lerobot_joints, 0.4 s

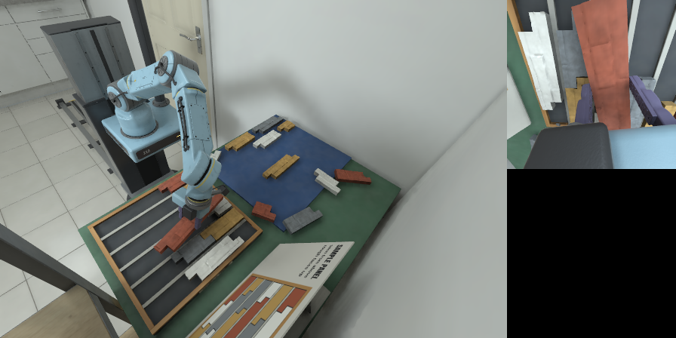R joints -13 56 -43 71 6 67 35, 694 -138 88, 5 -25 -97, -98 -19 0, 49. Torso joints 498. Camera 1012 -289 700, -43 52 -74, 72 69 7
{"j1.pos": -12.7, "j2.pos": 55.9, "j3.pos": -42.6, "j4.pos": 71.1, "j5.pos": 6.2, "j6.pos": 67.4, "j7.pos": 34.9, "grip.pos": 68, "t1.pos": 497.7}

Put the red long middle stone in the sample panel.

{"j1.pos": -9.6, "j2.pos": 59.7, "j3.pos": -44.7, "j4.pos": 68.3, "j5.pos": 7.7, "j6.pos": 70.0, "j7.pos": 41.6, "grip.pos": 55, "t1.pos": 497.8}
